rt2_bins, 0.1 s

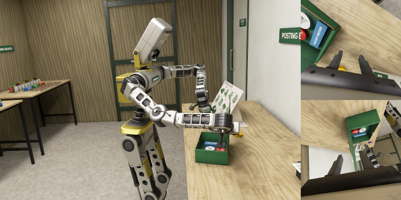R 551 -286 1025, -2 83 -56, -100 -3 0, 50. L 396 127 908, 15 8 -99, -46 89 0, 50. Base. Camera 641 -1360 1476, -38 89 -25, 93 37 -8

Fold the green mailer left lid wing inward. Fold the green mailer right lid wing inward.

0 127 131 119 128 128 127 138 139 131 135 120 125 109 139 128 128 128
